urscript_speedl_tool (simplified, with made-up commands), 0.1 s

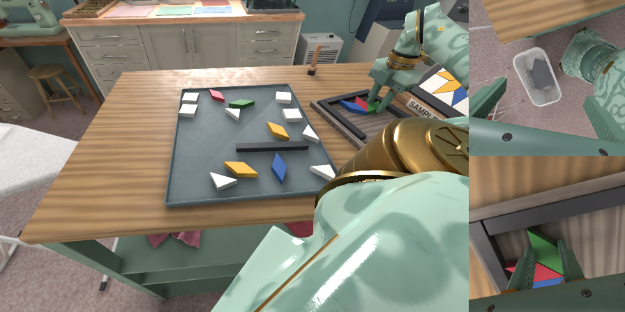R 434 348 526, 1 100 -1, 35 -1 -94, 32. L -274 150 51, 0 100 1, 91 0 -42, 110. Base. Head -50 48. Camera 1310, 0 74 67, 100 0 0

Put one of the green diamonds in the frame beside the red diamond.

right: speedl(in_tool([0.000, 0.000, 0.000, 0.00, 0.00, 0.00]), a=5)
right: rq_move(158)
left: speedl(in_tool([0.000, 0.000, 0.000, 0.00, 0.00, 0.00]), a=5)
left: rq_move(0)
set_base([0.000, 0.000, 0.00])
set_head([0.00, 0.00])
